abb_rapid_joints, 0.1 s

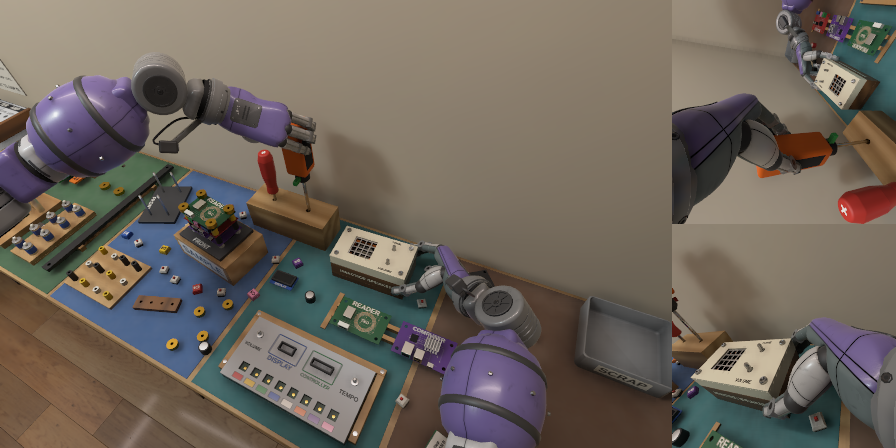R joints 49 13 -7 68 69 -57 -1, 592 -84 37, -8 80 -59, 100 10 0, 74, tips 15 3 125, 24 92 126, 6 91 125, -10 42 56. L joints 83 47 -50 96 79 -54 -68, 624 149 248, 69 1 -72, -1 100 0, 36, tips 17 -25 128, 23 -76 129, 2 -75 131, -16 -74 126. Torso joints 455. Base. Camera 182 -197 630, 58 36 -74, 45 -89 -7
T_ROB_R: MoveAbsJ [48.7,13.0,-7.1,67.6,69.3,-57.5,-0.7], vmax, fine, tool0;
T_ROB_R: g_MoveTo 73.7;
T_ROB_R: Set_thumb [15.0,2.7,124.5];
T_ROB_R: Set_index [23.6,91.6,125.7];
T_ROB_R: Set_middle [6.1,91.2,125.3];
T_ROB_R: Set_ring [-10.0,42.4,56.3];
T_ROB_L: MoveAbsJ [82.8,46.6,-49.8,95.8,78.7,-54.0,-67.6], vmax, fine, tool0;
T_ROB_L: g_MoveTo 35.9;
T_ROB_L: Set_thumb [17.5,-24.6,128.0];
T_ROB_L: Set_index [22.6,-76.0,129.3];
T_ROB_L: Set_middle [2.0,-75.1,130.7];
T_ROB_L: Set_ring [-16.1,-73.8,125.8];
Set_torso [455.4];
Set_base [0.0,0.0,0.0];

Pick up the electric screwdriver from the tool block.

T_ROB_R: g_MoveTo 58.7;
T_ROB_R: Set_thumb [18.1,50.0,116.6];
T_ROB_R: Set_index [21.8,65.7,123.9];
T_ROB_R: Set_middle [5.9,68.4,121.3];
T_ROB_R: Set_ring [-9.9,41.6,56.7];
T_ROB_L: MoveAbsJ [85.2,46.0,-49.3,95.8,79.4,-56.5,-66.7], vmax, fine, tool0;
T_ROB_L: g_MoveTo 21.1;
T_ROB_L: Set_thumb [13.7,-64.3,115.8];
T_ROB_L: Set_index [22.0,-63.8,128.6];
T_ROB_L: Set_middle [3.3,-61.2,127.5];
T_ROB_L: Set_ring [-13.6,-58.5,122.2];
Set_base [0.0,0.1,0.0];
